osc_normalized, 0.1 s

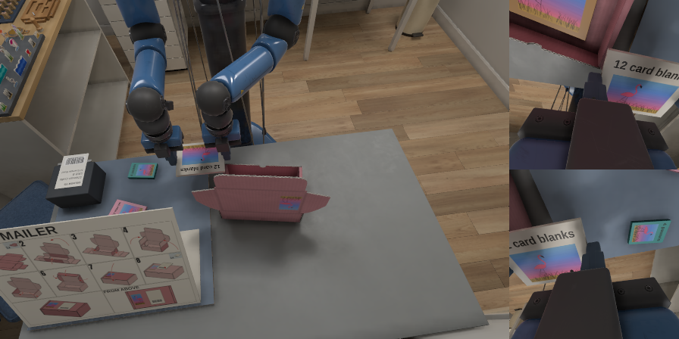R 397 -190 110, 0 -2 -100, -2 -100 2, 0. L 401 -34 109, 0 2 -100, -2 -100 -2, 0. Base. Camera 843 8 761, -50 4 -86, 13 99 -2

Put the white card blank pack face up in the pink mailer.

[0.046, 0.121, 0.016, -0.005, 0.003, -0.029, 0.99, 0.067, 0.128, 0.014, -0.002, 0.003, -0.018, 1.00, 0.000, 0.000, 0.000]
